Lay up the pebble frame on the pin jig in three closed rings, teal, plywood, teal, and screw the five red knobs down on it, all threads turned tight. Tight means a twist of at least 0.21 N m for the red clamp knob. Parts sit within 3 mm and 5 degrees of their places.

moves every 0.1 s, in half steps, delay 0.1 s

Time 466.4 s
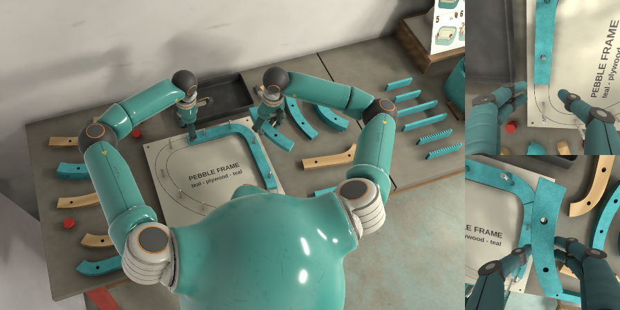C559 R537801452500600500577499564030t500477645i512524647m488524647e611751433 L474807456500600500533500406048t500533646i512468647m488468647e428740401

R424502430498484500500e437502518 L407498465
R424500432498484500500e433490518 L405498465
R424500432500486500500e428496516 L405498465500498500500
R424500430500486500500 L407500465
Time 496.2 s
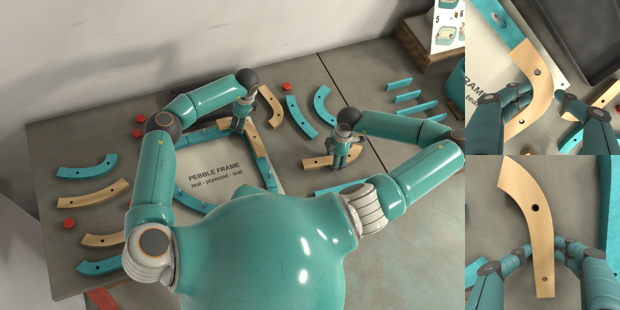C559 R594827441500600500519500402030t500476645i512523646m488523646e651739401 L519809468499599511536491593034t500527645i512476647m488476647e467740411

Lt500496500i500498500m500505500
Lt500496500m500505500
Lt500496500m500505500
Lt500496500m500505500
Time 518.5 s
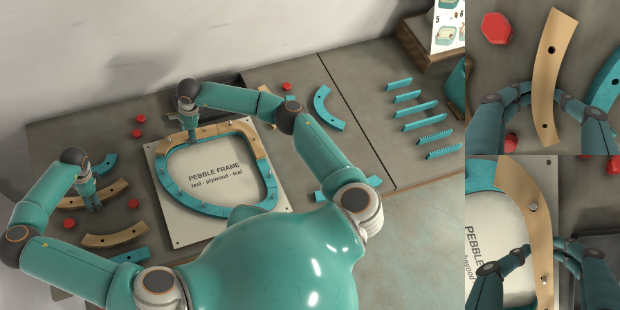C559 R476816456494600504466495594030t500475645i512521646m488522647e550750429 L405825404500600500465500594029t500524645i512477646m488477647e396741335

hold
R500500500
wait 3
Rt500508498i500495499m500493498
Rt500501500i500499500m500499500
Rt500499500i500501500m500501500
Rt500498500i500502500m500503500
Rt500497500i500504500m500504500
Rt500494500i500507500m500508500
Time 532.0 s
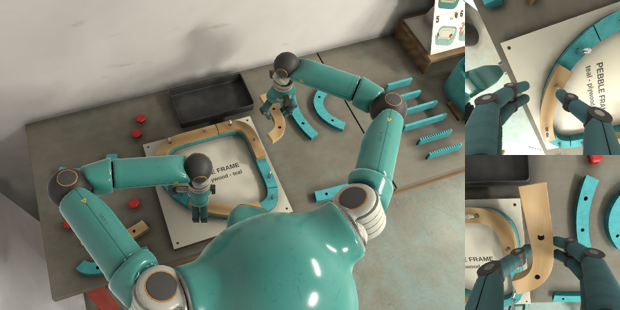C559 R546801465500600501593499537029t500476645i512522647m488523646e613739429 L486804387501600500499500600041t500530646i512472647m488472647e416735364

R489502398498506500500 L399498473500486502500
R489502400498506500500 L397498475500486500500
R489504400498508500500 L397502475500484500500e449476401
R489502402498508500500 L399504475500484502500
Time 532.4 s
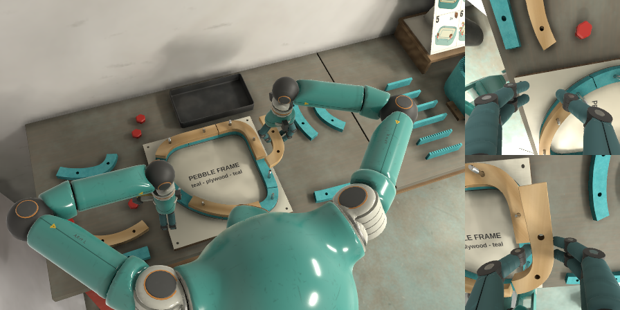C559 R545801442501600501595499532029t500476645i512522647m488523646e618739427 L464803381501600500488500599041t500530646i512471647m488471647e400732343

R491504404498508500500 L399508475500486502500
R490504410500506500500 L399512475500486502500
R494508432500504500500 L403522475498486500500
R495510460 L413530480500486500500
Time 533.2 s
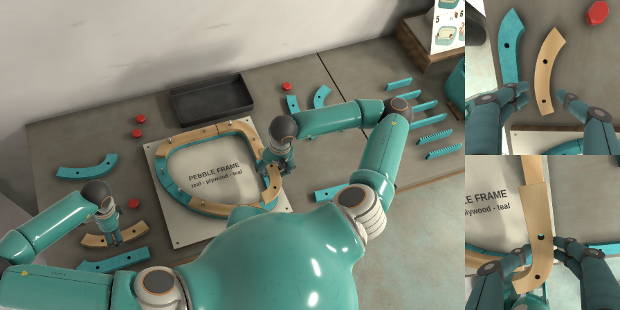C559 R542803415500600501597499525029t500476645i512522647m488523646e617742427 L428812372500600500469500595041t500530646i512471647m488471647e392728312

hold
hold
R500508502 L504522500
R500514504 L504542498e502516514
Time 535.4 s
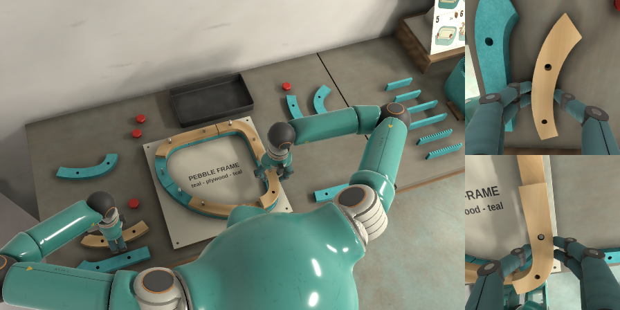C559 R542812416500600500597500525029t500476645i512522647m488523646e617748426 L428826371500600500468500595030t500524645i512477646m488477646e392735315

R500520498 Li500510497
R500512500
R500506502
R500502500
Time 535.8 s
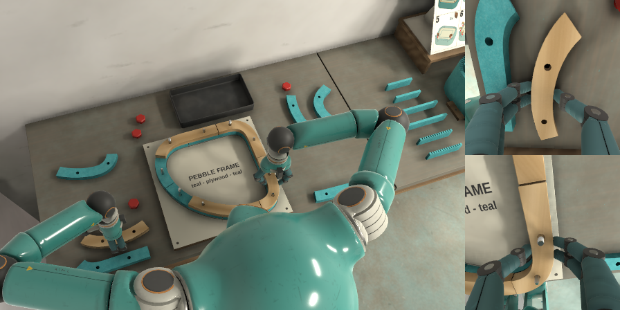C559 R543817416500600500597500525029t500476645i512522647m488523646e617750426 L428826371500600500468500595029t500524645i512477646m488477646e392735315

hold
R500500500
hold
Rt500510497i500492498m500493498 L500496500
Rt500503499i500497499m500497499 L500476500
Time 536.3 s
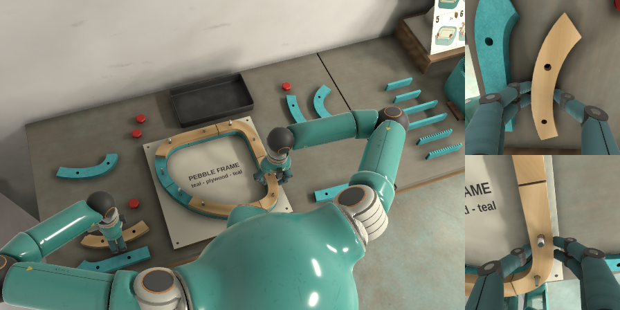C559 R542817416500600500597500525029t500476645i512522647m488523646e617751426 L428826371500600499468500595029t500524645i512477646m488477646e392735315

Rt500499500i500501500m500501500 L502450502500504500500
R500498500t500498500i500502500m500502500 L510422514500526500500
R500494500t500497500i500503500m500503500 L521408527500548500500
R500472500t500496500i500504500m500504500e500478504 L541418549500560500500
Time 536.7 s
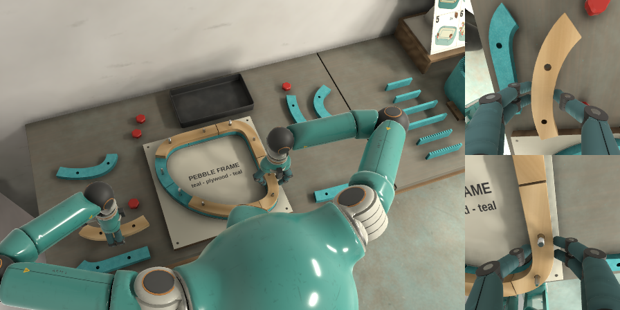C559 R542817416500600500597500525033t500474645i512524647m488525646e617751426 L429812374500600500481500598029t500524645i512477646m488477646e392730314

R506450500500502500500t500493500i500508500m500507500e506462504 L556438570500564500500
R530444505500522500500i500506500 L566462582500564500500e525498603
R560450510500546500500 L572480588500562500500
R584466510500558502500 L576490590500562500500
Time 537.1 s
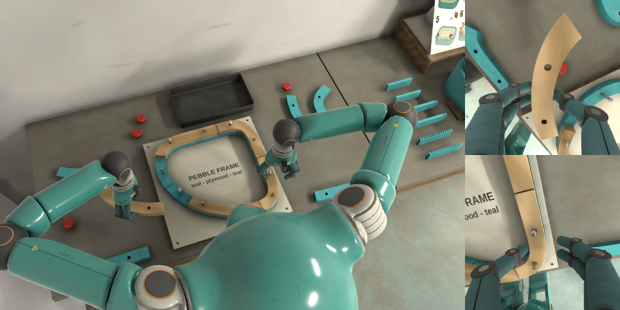C559 R547807417500600500599500514046t500468645i512531647m488531647e620744426 L442801389500600500529500596029t500524645i512477646m488477646e395727330

R596486509500564502500 L576498588500562500500
R598496505500568500500 L570504584502560500500
R598500501500568500500 L562504576502554500500
R598500497500566500500 L545508553502538500500
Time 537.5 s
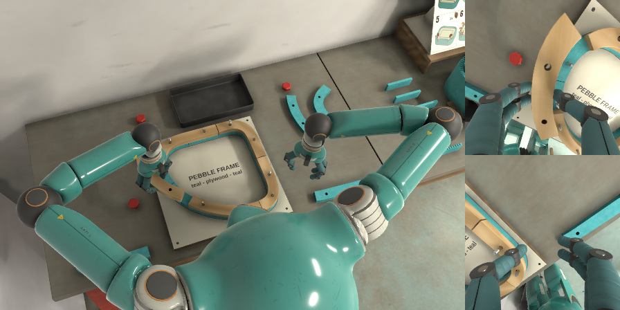C559 R565804418500600500595500470048t500467645i512532647m488532646e639730411 L456800406500600499565501576029t500524645i512477646m488477646e406731353

R600502495500566500500 L527510533502522500500
R598506489500566500500 L512508514
R594512485500566500500
R588522484500564500500 L500500500
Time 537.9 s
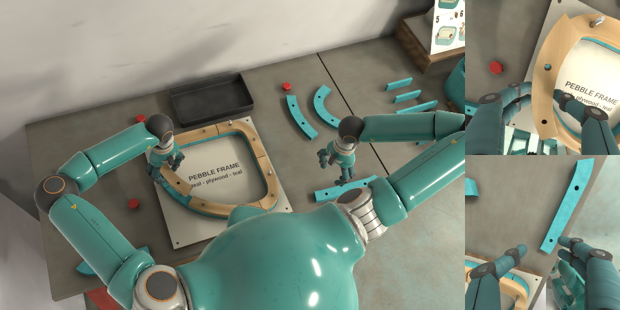C559 R590805417500600500563500423048t500467645i512532647m488532646e648710391 L463802415500600499579501562029t500524645i512477646m488477646e413733361

R576532484502558500500
R550536489502542498500
R522534495500524498500
R506520498500510500500
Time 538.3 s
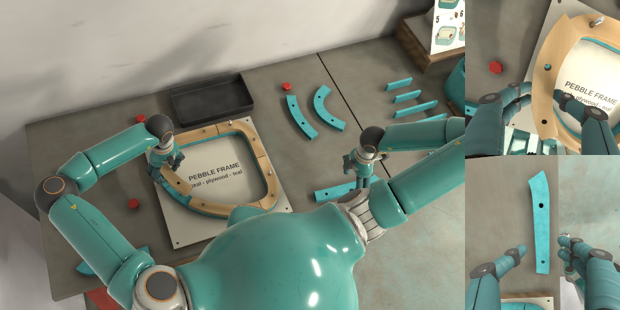C559 R604812414500600501530500405048t500467645i512532647m488532646e648701382 L463802415500600500578500562029t500524645i512477646m488477646e413733361

R502506500
R500500500
hold
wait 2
R498522502 L500506498
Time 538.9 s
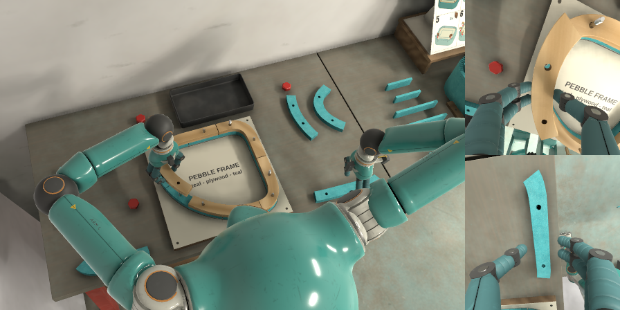C559 R604814414500600500528500404048t500467645i512532647m488532646e648702383 L463802415500600500578500562029t500524645i512477646m488477646e413733361

R498542504500498500500 L500512496
R500546506 L502514498
R500538504 L500508500
R500532500 L500504500
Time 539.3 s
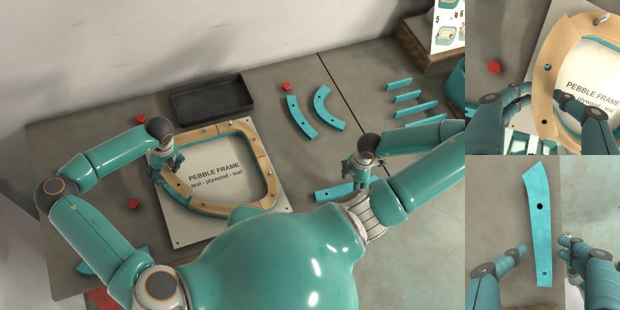C559 R604821415500600500529500404048t500467645i512532647m488532646e649708388 L463804414500600500578500562029t500524645i512477646m488477646e413734361

R500526500
R500514500
hold
hold
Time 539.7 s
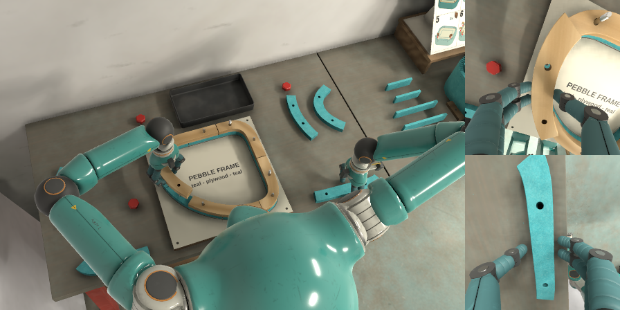C559 R604827415500600500528500404048t500467645i512532647m488532646e649713391 L463805414500600500578500562029t500524645i512477646m488477646e413735361

Rt500504500i500495500m500496500 L500502500500498500500
Rt500505500i500494500m500495500 L500504500
Rt500505500m500495500 L500512500
Rt500505500i500494500m500495500 L500518500
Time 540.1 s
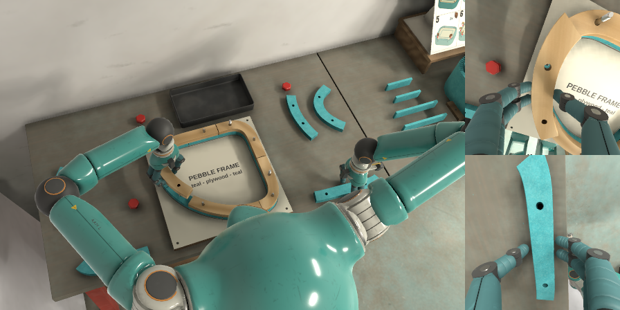C559 R604826415500600500528500404041t500470645i512528647m488529647e649713391 L463805414500600500578500563029t500524645i512477646m488477646e413735361

Rt500505500i500494500m500495500 L500520498
Rt500505500i500494500m500495500 L500522500
Rt500505500i500499499m500495500 L500528500
Rt500501500i500498499m500499500 L500532500
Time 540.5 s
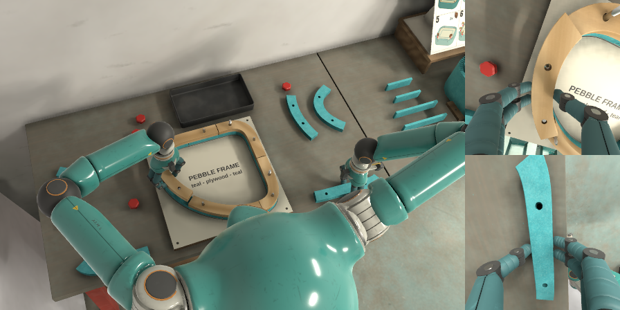C559 R604826415500600500528500404032t500475646i512523647m488524647e649713391 L463810414500600500578500563029t500524645i512477646m488477646e413737361

Rt500505498i500494498m500497499 L500528500e502508500
Rt500510497i500490498m500493498 L500520500
Rt500514495i500488497m500490497 L500512500
L500508500
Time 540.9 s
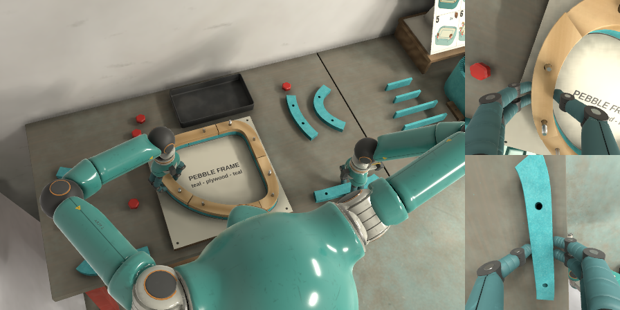C559 R604826415500600500528500404030t500476645i512522647m488523646e649713391 L463816414500600500578501563029t500524645i512477646m488477646e414740362

L500502500
Ri500488497
Rm500490497
hold
R500496500 Lt500491498i500508498m500508498
R500476500 Lt500497499i500503499m500503499
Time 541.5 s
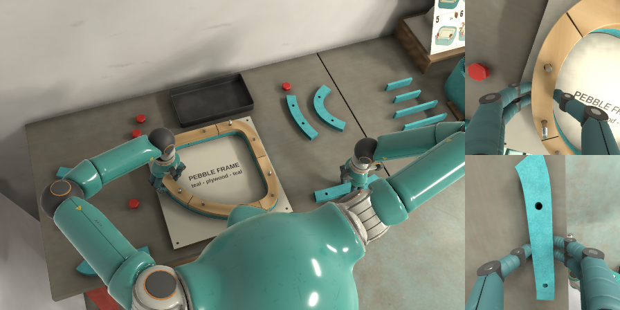C559 R604826415500600500528500404029t500476645i512522647m488523646e649713391 L463817414500600500578500563029t500524645i512477646m488477646e414740362

R496454500500496500500 Lt500501500i500499500m500499500
R486432504498476500500 Lt500502500i500498500m500498500
R472418509498456500500 L500494500t500503500i500497500m500497500
R448422517500446500500 L500474500t500504500i500496500m500496500
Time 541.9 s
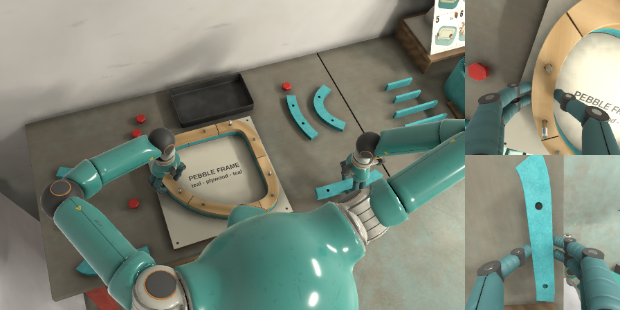C559 R602817415500600500536500407029t500476645i512522647m488523646e649706387 L463817414500600500578500563033t500526645i512476646m488476646e414740362

R425438524500442500500 L492452502500496500500t500506500i500493500m500493500
R411458530498440500500 L462442509500480500500t500505500
R405472533498440500500 L426448516500460500500
R403484533498440500500e469586591 L399468523500448500500
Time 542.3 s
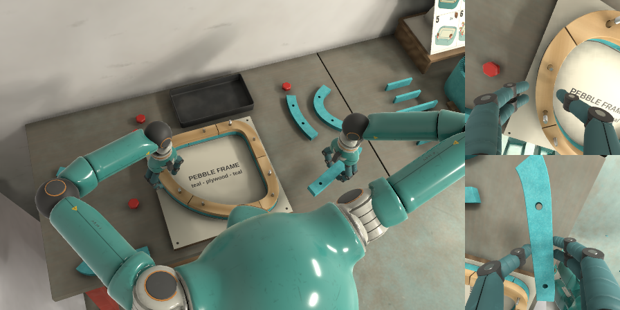C559 R588803420500600500572500431029t500476645i512522647m488523646e648710391 L460808415500600500573500568044t500531645i512470646m488470646e412735360

R401492535500440500500 L383488525500442500500t500501500i500499500
R399496535500440500500 L379498525500440500500
R401498535500440500500 L377498527500440500500
R401502535500440500500 L379506525500440500500
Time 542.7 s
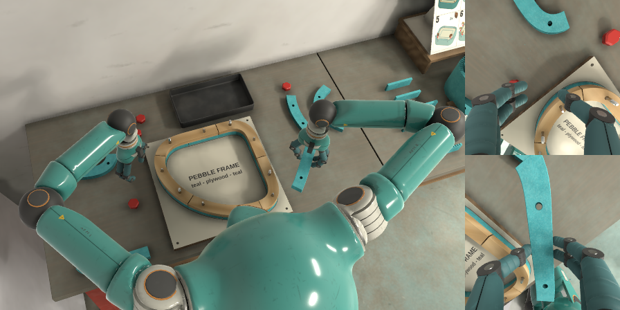C559 R566801427500600500596500471029t500476645i512522647m488523646e638729412 L436803420500600500539500592047t500533645i512468646m488468646e406733353

R403504533500442500500e412544564 L381514525500440502500
R407504531500444500500 L389524523500442502500
R417502528500450502500 L405534519500448502500
R441508518500466502500 L440544512500464502500
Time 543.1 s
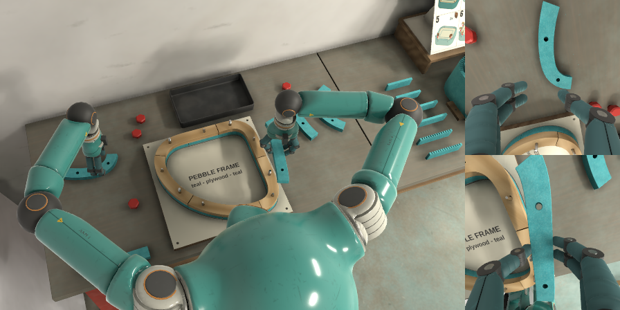C559 R544801435501600500599499516029t500476645i512522647m488523646e619740426 L410805425501600500494500600047t500533645i512468646m488468646e405736352

R466510513502482502500 L472538507500480502500
R486506506 L492522502500490502500
R496502500500498500500 L500508500
hold
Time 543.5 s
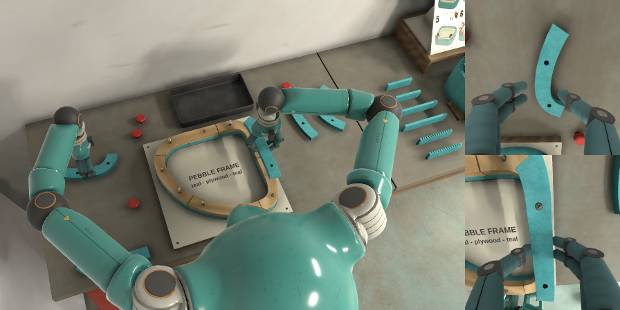C559 R535803438500600500594500533029t500476645i512522647m488523646e610743430 L401813427500600499474501597047t500533645i512468646m488468646e408741355

R500500500
hold
hold
R502504502 L502520500
R502508504 L502538500
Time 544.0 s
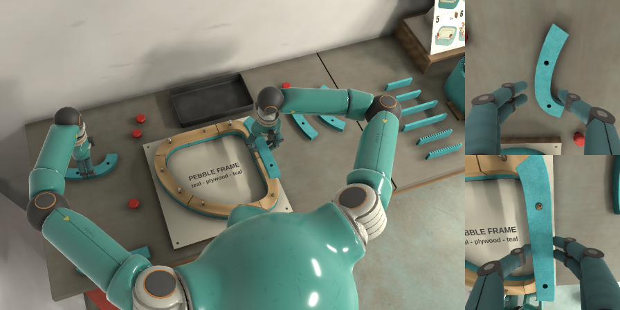C559 R535803438500600500594500533029t500476645i512522647m488523646e610743430 L401813427500600499474501597047t500533645i512468646m488468646e407740354

R502510502 L502544500
R500506500 L502536502
R500504500 L502530500
L500524498
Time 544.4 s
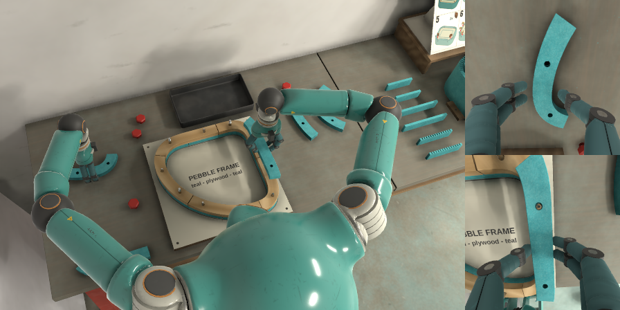C559 R535805438500600500594500533029t500476645i512522647m488523646e610744430 L401822427500600499474501597047t500533645i512468646m488468646e409745356

L500514500
hold
hold
hold
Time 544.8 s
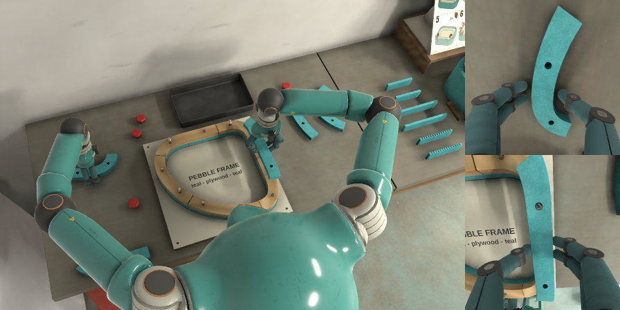C559 R535805438500600500594500533029t500476645i512522647m488523646e610744430 L401825427500600499474500597047t500533645i512468646m488468646e410747356

R500500500504500502500 Lt500495500i500505500m500505500
R500500500506500502500
R500500498504500502500 Lt500495500i500505500
R500500500504500502500 Lt500495500i500505500m500505500
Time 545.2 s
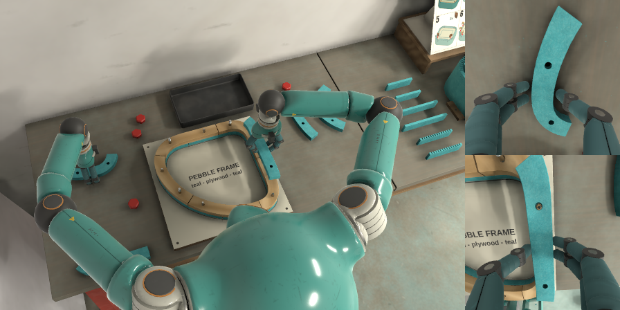C559 R535805438499600502594500533029t500476645i512522647m488523646e611744430 L401825427500600499474500597040t500529645i512472646m488472646e410747356

R500500500 Lt500495500i500505500
R500504500 Lt500495500i500505500m500504500
R500512500 Lt500501500i500505500m500504500
R500520500 Lt500501500i500499500m500501500
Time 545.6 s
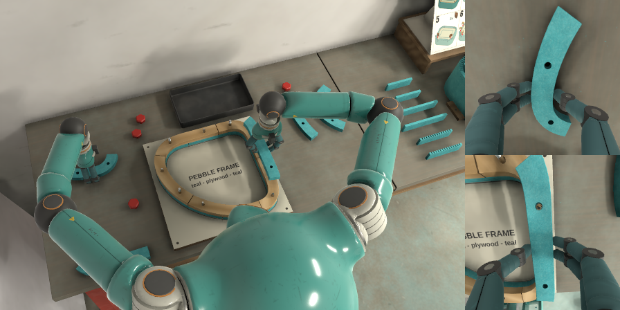C559 R535806438498600504594500533029t500476645i512522647m488523646e611744429 L401825427500600500474500597031t500525646i512476647m488476646e410747356

R500522500 Lt500494498i500503499m500503499
R500522500 Lt500488496i500506498m500505498
R500518500 Lt500485495i500510497m500508497
R500514500 Lt500487496m500509498
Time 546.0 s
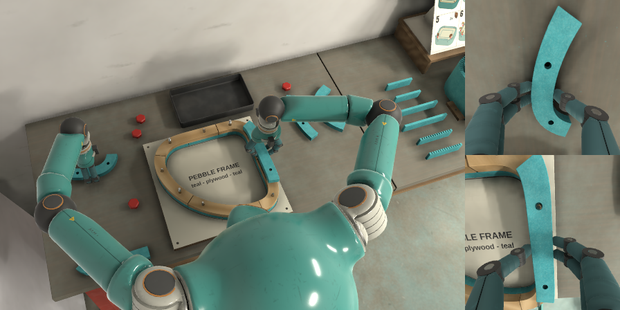C559 R535810438498600504594500533029t500476645i512522647m488523646e611747429 L401825427500600499474500597030t500524645i512477646m488477646e410747356

R500510500 Li500510497
R500506500 Lm500509498
R500504500 L500500500
hold
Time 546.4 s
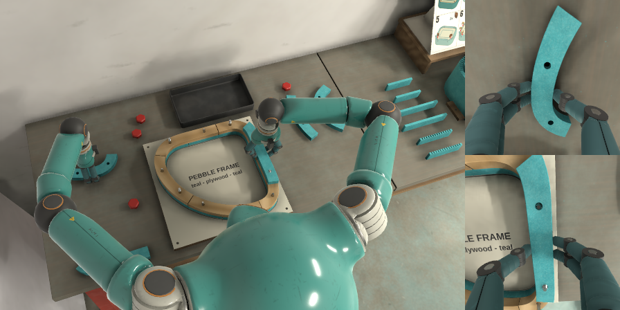C559 R535813438498600504594500533029t500476645i512522647m488522646e611748429 L401825427500600499474500597029t500523645i512477646m488477646e410747356

hold
hold
Rt500507498i500494498m500495499 L500474500
Rt500499500i500499500m500499500 L504446500
R500498500t500499500i500502500m500501500 L520424497502498500500
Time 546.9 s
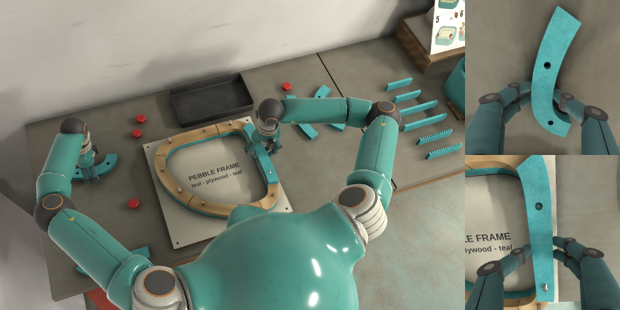C559 R535813438498600504594500533029t500476645i512522647m488523646e611748429 L401823427500600499474501597029t500523645i512477646m488477646e409746356

R500494500t500498500i500503500m500503500 L540418489
R502474502496500498500t500497500i500504500m500504500 L562426484500498498500e484450482
R508458510494500498500t500492500i500509500m500508500 L581446478e490458486
R529462541494498498500i500508499 L593464477498498500500e494472492
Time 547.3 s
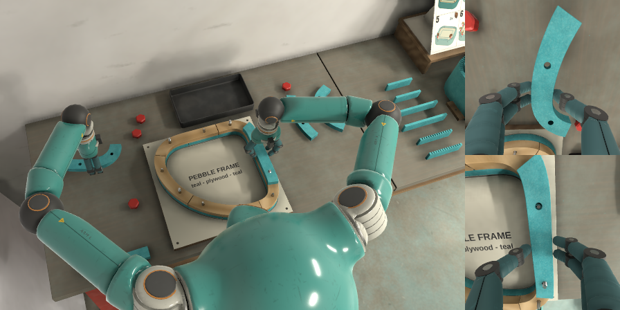C559 R535810438499600503594500533035t500473646i512525647m488525647e611747429 L410806425500600500473500596029t500523645i512477646m488477646e405735352

R552476567t500496500i500505499 L599474475498496500500e500482500
R562488580498498500500 L601484475e504488504
R564492584 L603486477500498498500e508488510
R564500582500498500500 L603498475500498498500
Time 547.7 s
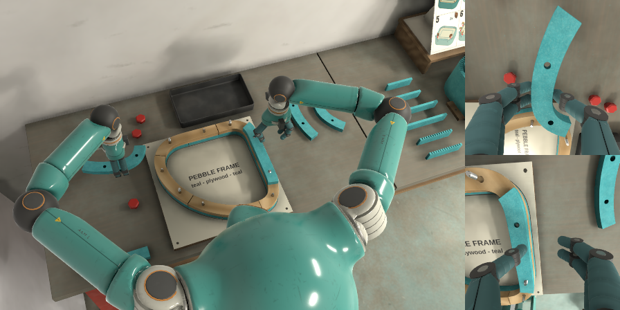C559 R544804451500600500594500534048t500467646i512532647m488532647e616742427 L431800420499600500471500596029t500523645i512477646m488477646e405730351

R564500582 L601500473
R562502584502498500500 L603496475500498498500
R562510582502496500500 L603498475
R560522578 L603500475498498500500
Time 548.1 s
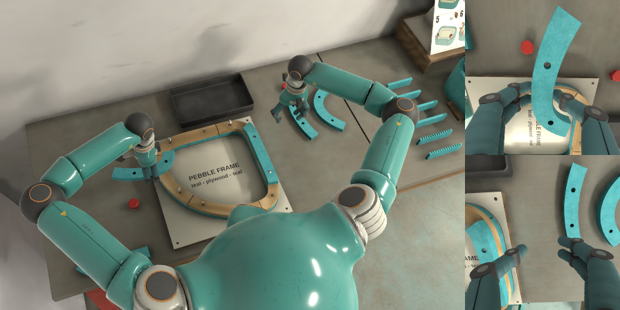C559 R558805470500600499593501535048t500467646i512532647m488532647e620740426 L454800414500600500470500595029t500523645i512477646m488477646e408730356

R552532567 L601500475
R535540543 L601500473500498498500
R515538520 L601498473500496498500
R506522506 L601498473
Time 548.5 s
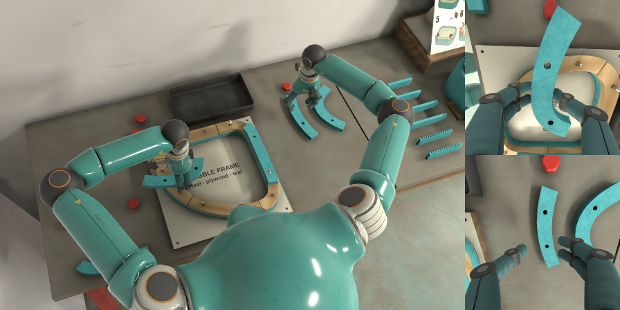C559 R569811484499600499593501537048t500467646i512532647m488532647e617744427 L476800409500600500468500595029t500523645i512477646m488477646e417731365

R500506502 L601498475e563496548
L603500475500498500500e569496546
L603500473e575502542
R498500500500498500500 L601500473500498498500e577504538
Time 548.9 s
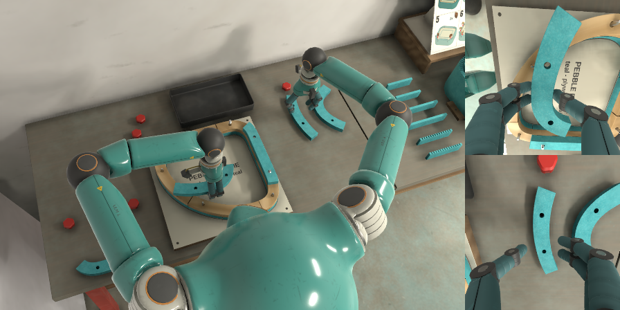C559 R570814485500600500593500537048t500467646i512532647m488532647e617745427 L499800403500600500466500594029t500523645i512477646m488477646e431731376

L601500475500498498500
L599502475
L593502477500498500500
L569506482
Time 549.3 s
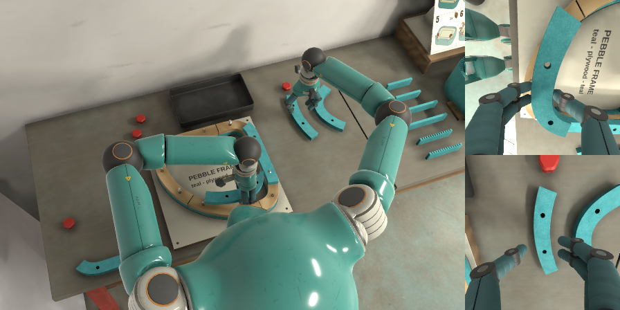C559 R569814485500600500593500538048t500467646i512532647m488532647e617745427 L521800397500600500465500594029t500523645i512477646m488477646e449732384

L542508489
L518506494
R500500500 L506502498500500498500
L500500500
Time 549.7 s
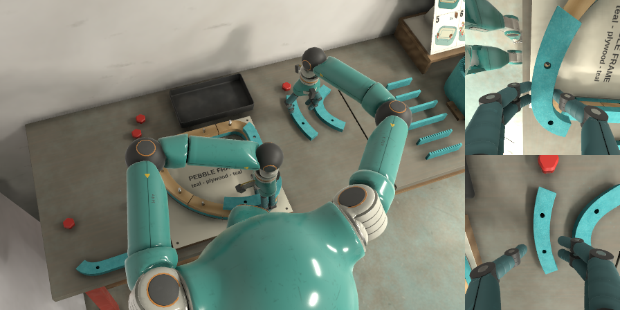C559 R570814485500600500593500538048t500467646i512532647m488532647e617745427 L532802395499600500464500593029t500523645i512477646m488477646e459733386

hold
R500504500
R500522502 L500508504
R498542504 L500516506
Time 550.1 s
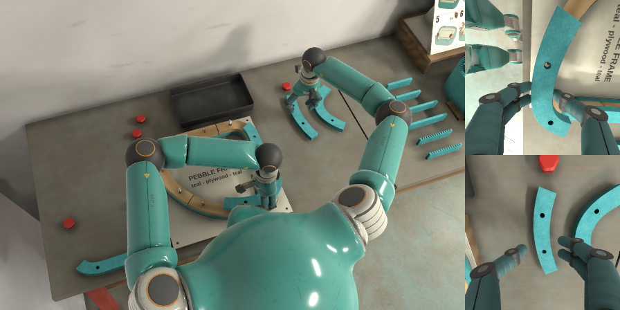C559 R570814485500600500593500538048t500467646i512532647m488532647e617745427 L532802395500600500464500593029t500523645i512477646m488477646e459733386

R498548502500498500500 L500516504
R498540502 L500508502500498500500
R500532500 L500504500
R500526500 Lt500489497i500511497m500510497
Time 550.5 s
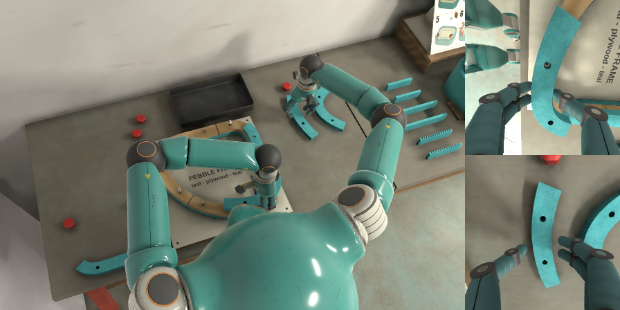C559 R569823486500600500592500538048t500467646i512532647m488532647e615750427 L532805396500600500464500593029t500523645i512477646m488477646e459735386

R500516500
L500498500
hold
hold
